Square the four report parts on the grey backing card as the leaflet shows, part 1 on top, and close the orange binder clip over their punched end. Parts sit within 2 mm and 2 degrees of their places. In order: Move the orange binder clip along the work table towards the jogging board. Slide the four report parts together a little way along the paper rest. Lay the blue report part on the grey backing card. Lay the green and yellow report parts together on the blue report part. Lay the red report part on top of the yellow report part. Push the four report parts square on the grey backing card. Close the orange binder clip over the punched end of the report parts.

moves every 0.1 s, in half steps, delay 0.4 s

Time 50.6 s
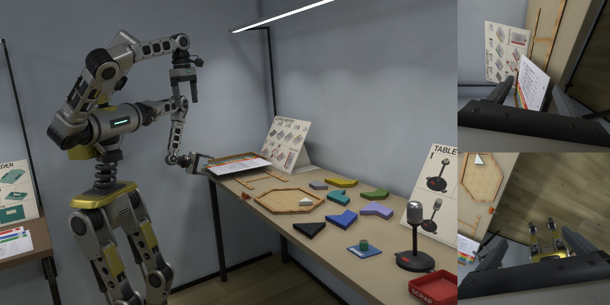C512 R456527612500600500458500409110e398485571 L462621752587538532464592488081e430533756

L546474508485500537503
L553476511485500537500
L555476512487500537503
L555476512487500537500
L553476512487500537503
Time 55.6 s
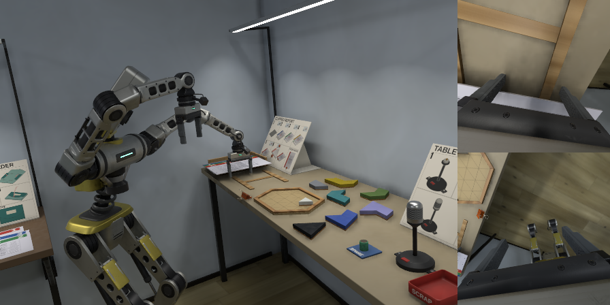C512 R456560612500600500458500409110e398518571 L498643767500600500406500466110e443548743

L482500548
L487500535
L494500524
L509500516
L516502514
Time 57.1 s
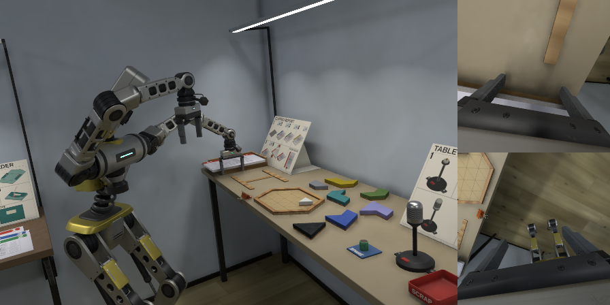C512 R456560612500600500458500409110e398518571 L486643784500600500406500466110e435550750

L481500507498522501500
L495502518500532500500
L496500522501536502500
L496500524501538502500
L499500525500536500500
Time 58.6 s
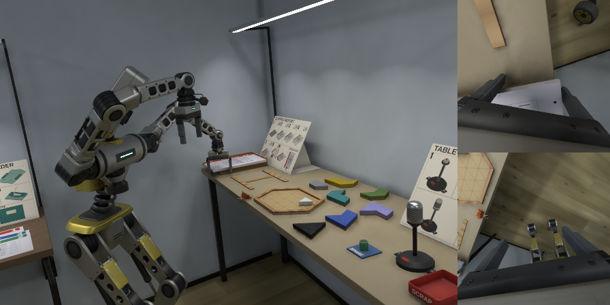C512 R456560612500600500458500409110e398518571 L470643787499600500400499508110e425544752

L494496487
L490496486
L494498491
hold
hold
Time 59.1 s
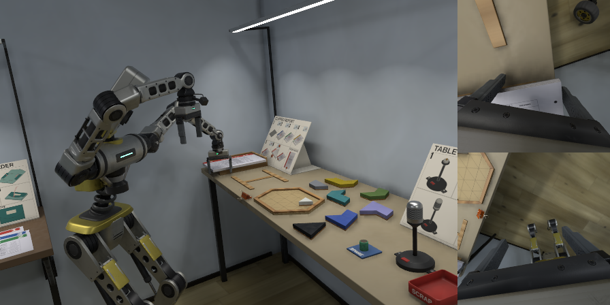C512 R456560612500600500458500409110e398518571 L470643787499600500400499508110e425543752

hold
R500496500 L500496500
R500486500e500488500 L500486500e502486499
R500474500e500472500 L500472500e502472499
R500462500e500460500 L500460500e500460500
R500450500e501456502 L500452500e498454499
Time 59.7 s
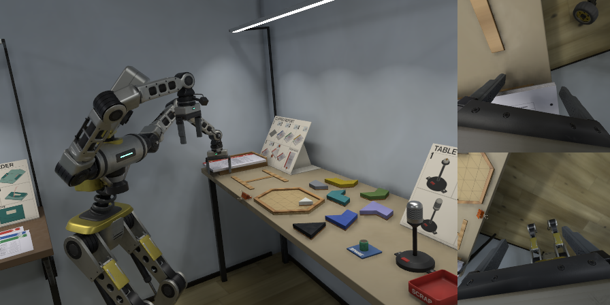C512 R456560612500600500458500409110e398518571 L469642785500600500400500509110e425541752

R500446500e501456504 L500448500e498452499
R500454500e501458502 L500454500e499456498
R500462500e500460500 L500460500e500460500
R500462500e500460500 L500462500e500460500
R500460500e500460500 L500460500e500460500
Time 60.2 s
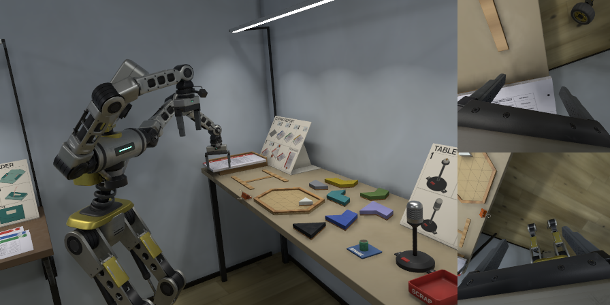C512 R456552612500600500458500409110e398511571 L469634785499600500400499509110e424533751

R500458500e500460500 L500458500e500458500
R500460500e500458500 L500460500e500460500
R500460500e500458500 L500460500e500460500
R500460500e500458500 L500460500e500460500
R500462500e499460498 L500462500e500460500
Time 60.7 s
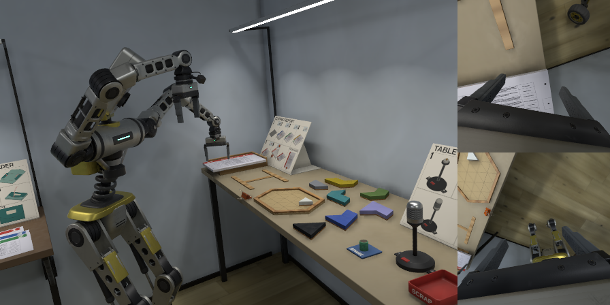C512 R456540612500600500458500409110e398499572 L469622785499600500400499509110e424521751

R500472500e501462496 L500470500e503466503
R500484500e501474496 L500486500e503480503
hold
hold
hold
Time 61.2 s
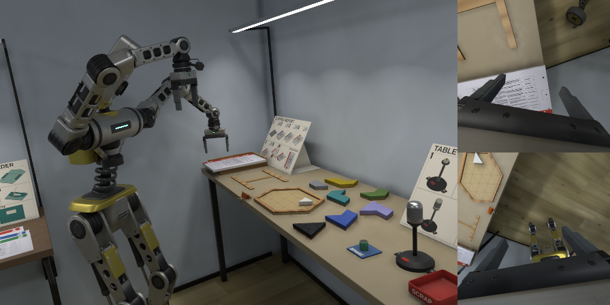C512 R456529612500600500458500409110e398488572 L469611785500600500400500509110e424510751

hold
L502498493499500498490
L521504457498500484500
L540510417496498470489
L546510396494498462500
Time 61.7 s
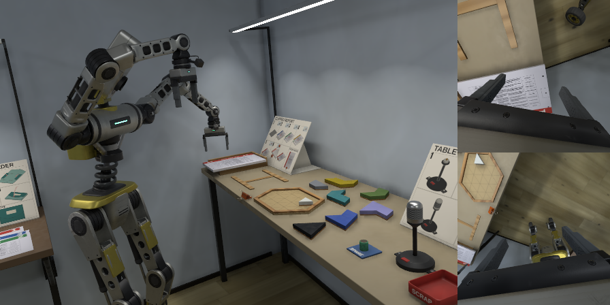C512 R456527612500600500458500409110e398485571 L469609785499600500400499509110e425508752

L548508396493498460490
L549510398494500462500
L551510397494500462490
L550510395492498463500
L551510397494498462497
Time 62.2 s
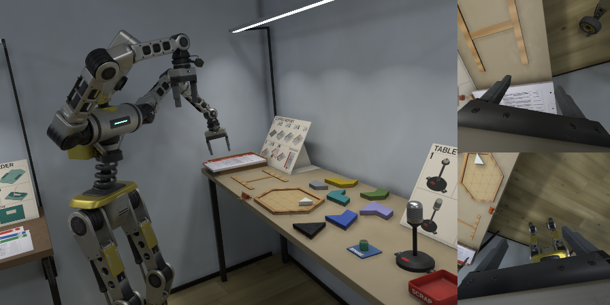C512 R456527612500600500458500409110e398485571 L476611770518598497402518508089e422503750

L558518408496498462500
L562528417496498462500
L552536426498496461500
L534540435498492461500
L509538442496488464500
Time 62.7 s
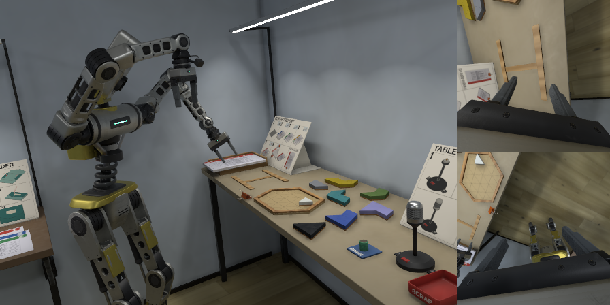C512 R456527612500600500458500409110e398485571 L489613742551586492414551504066e425504749

L491534444495484466500
L477526438496480470500
L469516432497476474500
L461504424496470478500
L453498418496466485500
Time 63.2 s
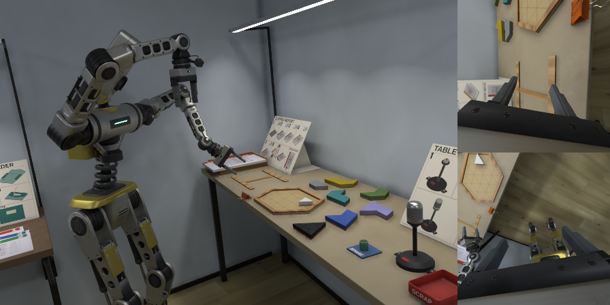C512 R456527612500600500458500409110e398485571 L499623722577563494437577498066e431527754

L450496414496466486500
L452498416496468486500
L463512419503474487500
L477528423513484486500
L495544427521494484500
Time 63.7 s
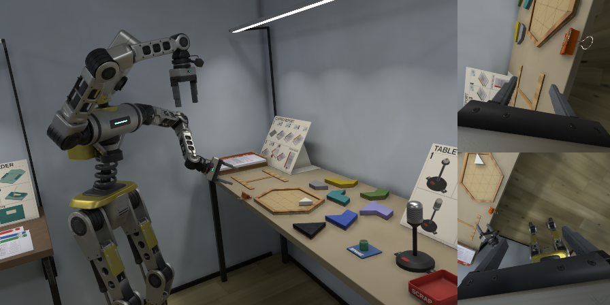C512 R456527612500600500458500409110e398485571 L490626703588545513458589482066e424563754

L507554436525502485500
L521544461520506490500
L529528486511504495500
L524516498504502499500
L514510498502502499500
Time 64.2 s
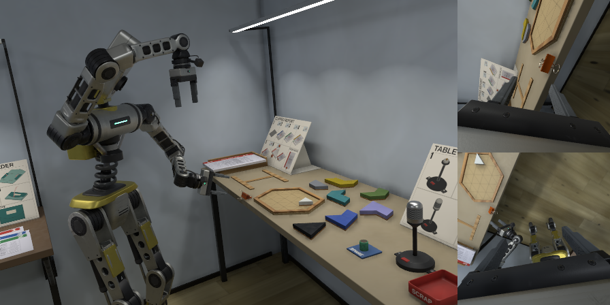C512 R456527612500600500458500409110e398485571 L482631681589531533474595481066e418596732

L506504500
hold
hold
L523506510
L543510520500500500492
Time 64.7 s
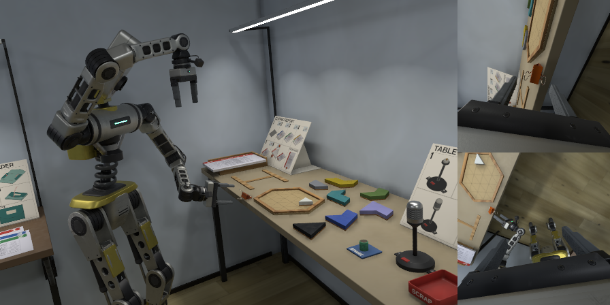C512 R456527612500600500458500409110e398485571 L488639676592522533479597493066e419601723

L540508518
L523508510
hold
L502500501
hold
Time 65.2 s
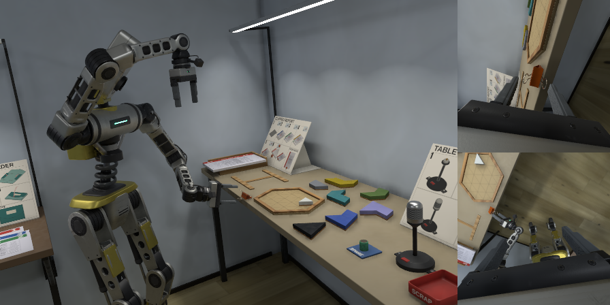C512 R456527612500600500458500409110e398485571 L493640678592522533479598493058e421600723

L500500500500500500486
hold
hold
hold
L500500500500502500490
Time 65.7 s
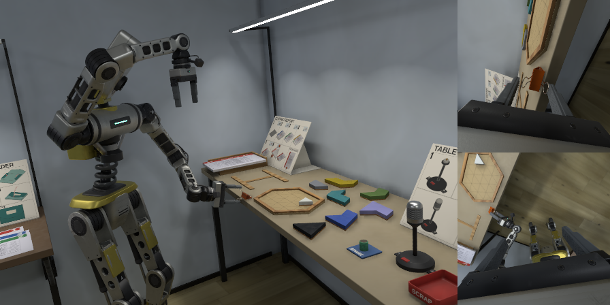C512 R456527612500600500458500409110e398485571 L496641679592522533479598493058e422600723

L500500500500502500490
L499502498499500502490
L499502498499500502490
hold
hold
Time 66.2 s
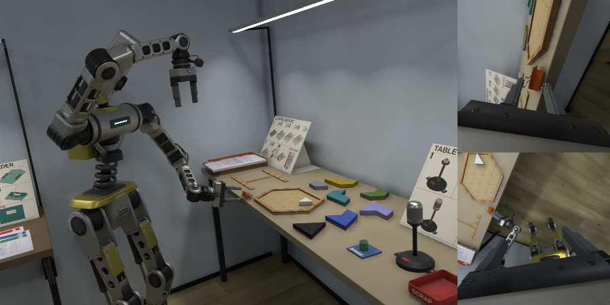C512 R456527612500600500458500409110e398485571 L496640679592522533480598493042e422600723

L500504500501500502490
hold
hold
hold
L500504500499500502490
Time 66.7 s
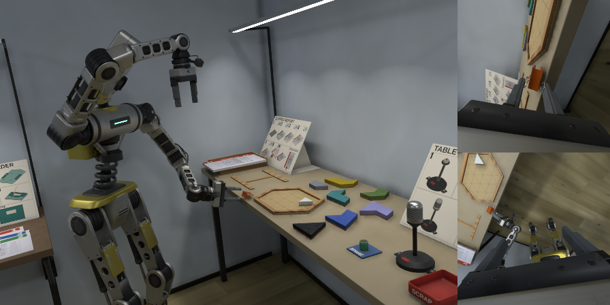C512 R456527612500600500458500409110e398485571 L496640679592522533480598493036e422600723

L500504500499500502490
L500502500501500502490
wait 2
L478494496499500498500e499498504
L453484494502500493500
L428480501506498484500
